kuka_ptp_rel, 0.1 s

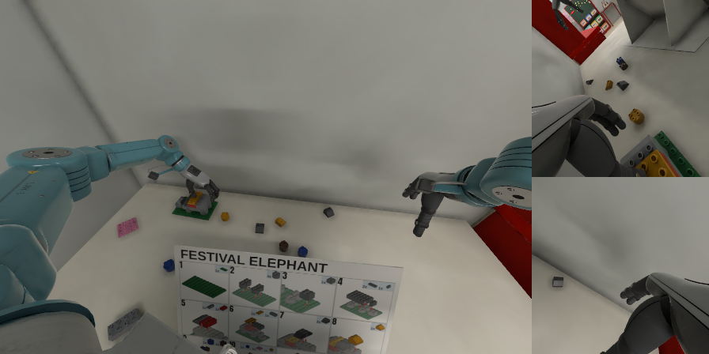R joints 99 47 -86 115 -121 81 -110, 524 -180 260, 0 0 -100, 100 0 0, 96, tips 15 -12 123, 21 106 124, 4 106 125. L joints 82 63 -97 58 134 -69 -97, 488 442 83, 0 2 -100, -21 98 2, 61, tips 16 -8 124, 24 -85 125, 6 -84 125. Torso joints 303. Base. Camera 145 31 587, 70 30 -65, 40 -92 0

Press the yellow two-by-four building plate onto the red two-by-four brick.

L: PTP_REL {A1 0.04, A2 0.04, A3 -0.01, A4 0.09, A5 -0.03, A6 0.03, A7 0.06}
L: GRIP(60.1)
L: SET_thumb({thumb_x -1.0, thumb_y -0.9, thumb_z 0.2})
